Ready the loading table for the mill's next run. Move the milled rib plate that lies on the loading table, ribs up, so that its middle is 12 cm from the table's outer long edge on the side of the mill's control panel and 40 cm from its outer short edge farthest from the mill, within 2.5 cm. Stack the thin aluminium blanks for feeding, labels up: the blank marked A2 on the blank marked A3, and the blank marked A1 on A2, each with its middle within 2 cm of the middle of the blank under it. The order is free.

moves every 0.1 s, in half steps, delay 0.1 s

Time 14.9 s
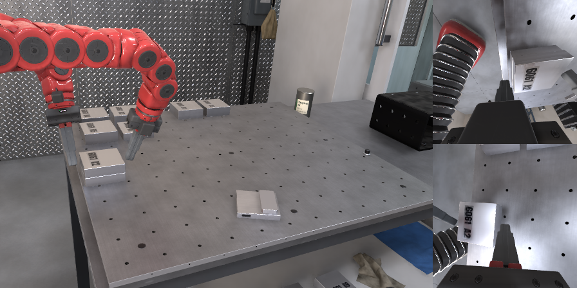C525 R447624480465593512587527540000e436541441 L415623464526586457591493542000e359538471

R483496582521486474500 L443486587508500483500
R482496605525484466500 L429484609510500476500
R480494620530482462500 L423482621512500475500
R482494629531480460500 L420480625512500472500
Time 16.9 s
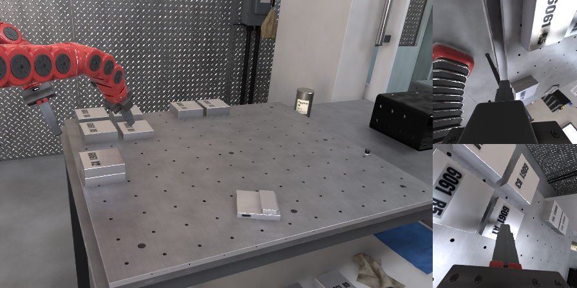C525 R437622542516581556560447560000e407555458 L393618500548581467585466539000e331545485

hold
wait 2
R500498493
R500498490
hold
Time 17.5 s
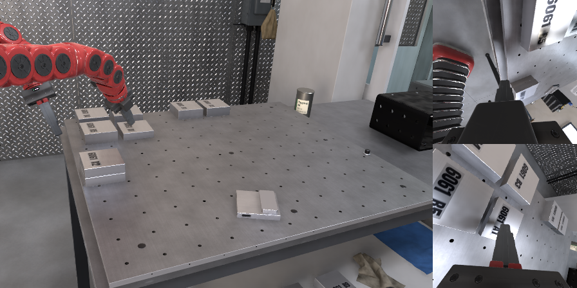C525 R437622542516581556559446560000e407555458 L393618500548581467585466539000e331545485

hold
hold
hold
R499502498
R499510498
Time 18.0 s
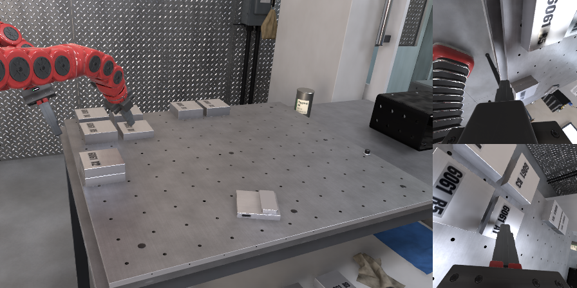C525 R437623541516581556559446560000e407556457 L393618500548581467585466539000e331545485

R501520497
R500526493498500501500
R507524476494500502500
R515516458489500502500e512488497
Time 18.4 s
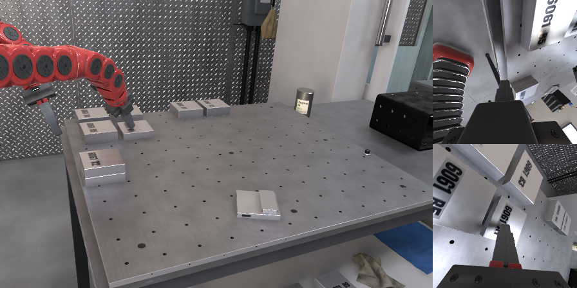C525 R437625542516581556560447560000e408556458 L393618500548581467585466539000e331545485

R530516426479500505500
R540516402470500509500
R550518381464500510500
R550518371462500512500
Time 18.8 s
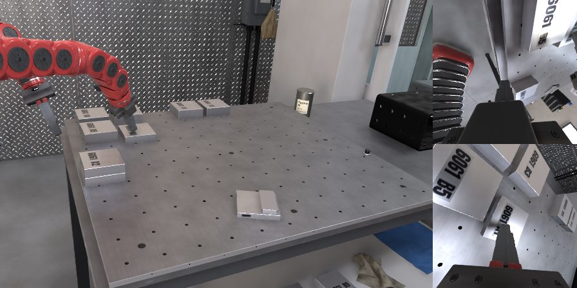C525 R441626534514586549561453564000e409552457 L393618500548581467585466539000e331545486

R532518374464500510500
R508518381467500508500
R469516395471500508500e469478483
R434516407475500505500e443478483 Le499506503
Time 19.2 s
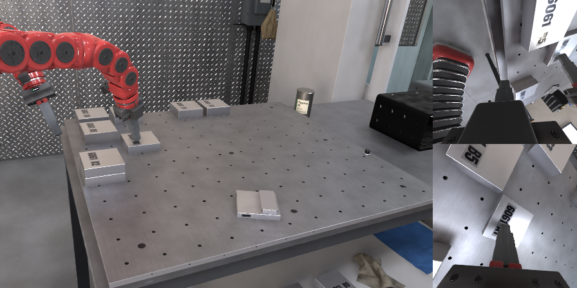C525 R445626517510593535562467571000e413547453 L393618499548581467585466539000e331545486

R404518416473500506500
R385518421470500509500
R382518426466500511500
R386518433464500510500
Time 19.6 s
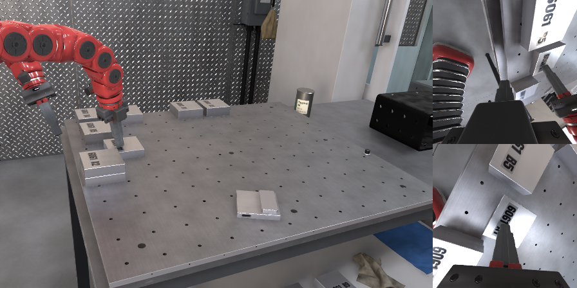C525 R433626505507597523563478574000e403543450 L393618499548581467585466539000e331546485

R406518443468500510500
R426518456474500508500 L502498499
R451516471
hold
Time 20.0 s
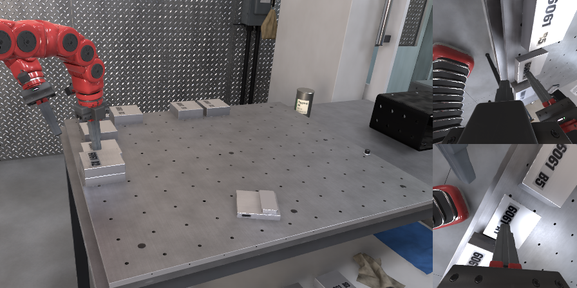C525 R420627497503600508564492576000e394542451 L393618499548581467585466539000e331546485

hold
hold
hold
R494504495 L499498498
R498492497499502503500
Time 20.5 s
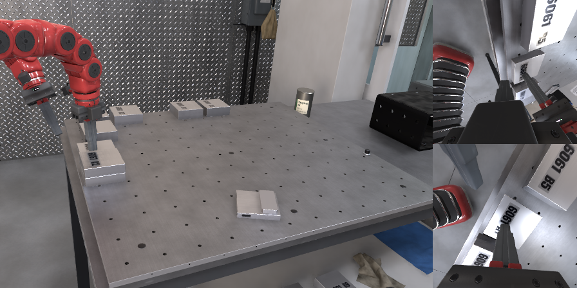C525 R418627496503600506564494576000e393542451 L393618499548581467585466539000e331546485

R509480503502510506500
R526470514505518511500
R543470524509528516500
R555478530511534519500 L504498492
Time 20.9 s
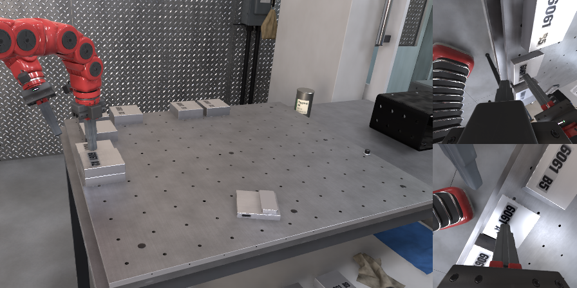C525 R418626497500600505567496574000e394541451 L393618500548581467585466539000e331546485

R563488535512540521500 L511504485
R566494537513542523500 L525512476
R566496537513542523500 L538522464
R563498535513540523500 L549526455
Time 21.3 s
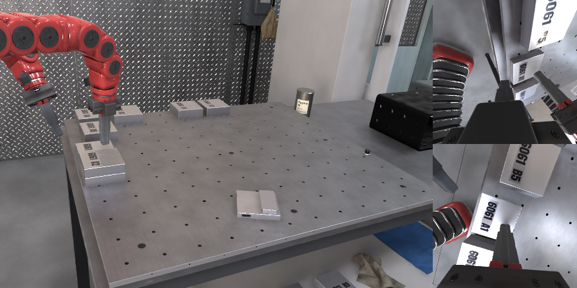C525 R427623502492599511580499560000e407539454 L395618499548581467585466539000e331546485

R550498527511534519500 L546526454
R537498518509526516500 L539520461
L524512474
R509498503
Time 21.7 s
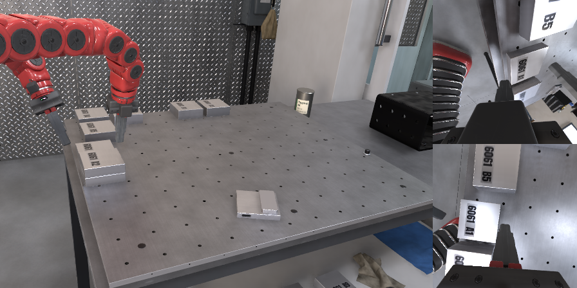C525 R435623507485597519589505544000e420540454 L402623493548581467586466539000e336547482

hold
hold
hold
hold
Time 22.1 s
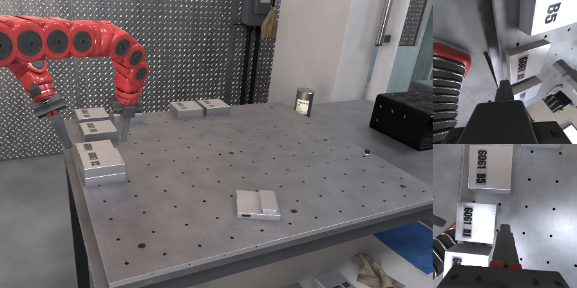C525 R437623508483596521591507541000e422540454 L403623491548581467585466539000e337548481

hold
hold
R499498498
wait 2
R499498498
hold
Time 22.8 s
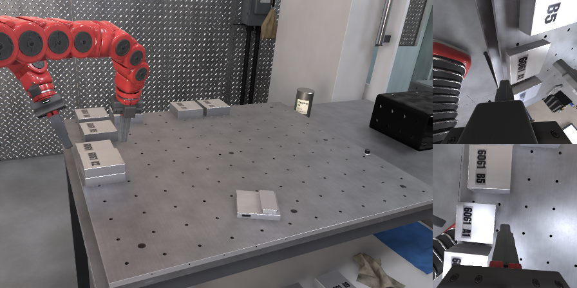C525 R437623508483596521591507542000e422540454 L403623491548581467585466539000e337548481

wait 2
R495500496 L498502497
R491506494 L497508495
R487520492 L497520495
R486532490 L501532497
R483536490 L506534501
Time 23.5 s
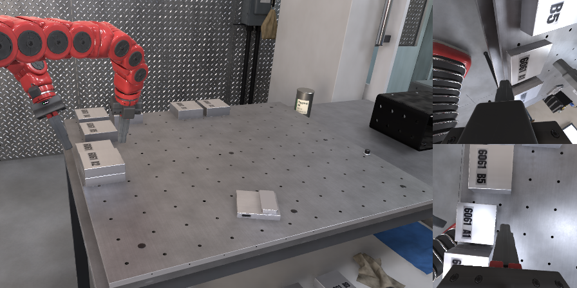C525 R436624508483596521591507542000e422541454 L403625491548581467585466539000e337549481

R482532488 L513532505
R479520487 L517522508
R479510487 L517512508
R480498489 L514502503
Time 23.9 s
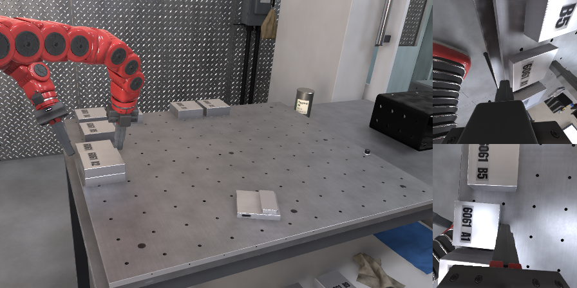C525 R433630507483596521591507542000e420542454 L404630492548581467585466539000e340553481

R484490491 L511490502
R487472492 L510470500
R487450495 L508450502502498499500
R488426496 L508424502
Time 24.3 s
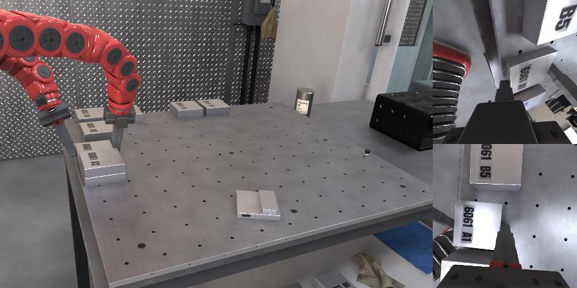C525 R432630506485596521591506541000e418540453 L406630492547581466586467539000e341554482

R488416493 L506412498
R488422493e481494494 L506418498e495460503
R488436496 L507434500e495466503
R489460495 L507458500
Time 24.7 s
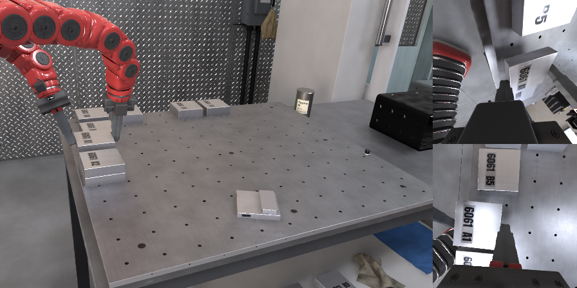C525 R432619506485596521591505541000e417533452 L406620492546582467586467539000e340546482

hold
hold
hold
R488492496
